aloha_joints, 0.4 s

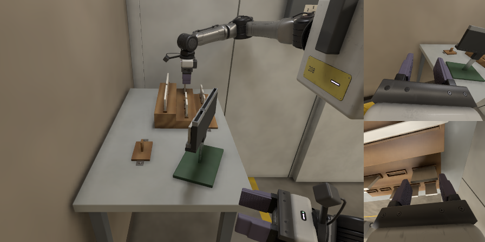R joints 77 71 -86 104 84 -83 34, 474 -424 107, 0 0 -100, 0 -100 0, 62. L joints -30 37 20 131 82 -16 141, 399 367 143, 94 -35 1, -35 -94 0, 48. Torso joints 321. Base. Camera 523 624 474, -3 -87 -50, -100 2 2
[-0.531, 0.638, 0.349, 2.279, 1.432, -0.273, 2.467, 0.51, 1.341, 1.234, -1.509, 1.820, 1.459, -1.441, 0.592, 0.66, 0.321, 0.000, 0.000, 0.000]

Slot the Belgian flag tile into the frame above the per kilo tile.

[-0.531, 0.638, 0.349, 2.279, 1.432, -0.273, 2.467, 0.51, 1.310, 1.227, -1.518, 1.808, 1.439, -1.406, 0.590, 0.76, 0.321, 0.000, 0.000, 0.000]
